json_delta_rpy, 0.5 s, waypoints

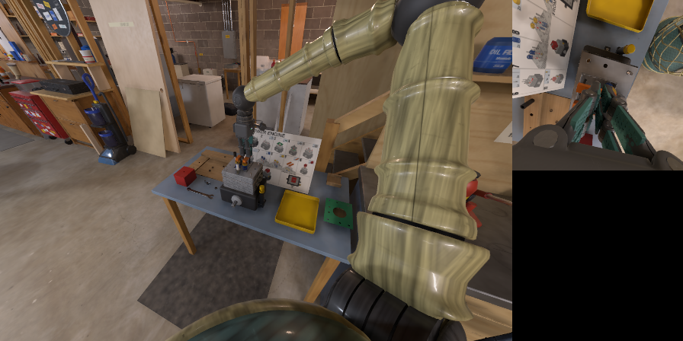R 701 -356 276, 0 0 -100, -58 82 0, 5. Base. Head -32 38. Camera 123 -47 683, 67 -42 -62, -53 -85 0

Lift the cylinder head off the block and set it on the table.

{"arm": {"position": {"x": 7.9, "y": 1.0, "z": 88.9}, "grip": 0.00}, "head": {"pan": 0.1, "tilt": -0.1}}
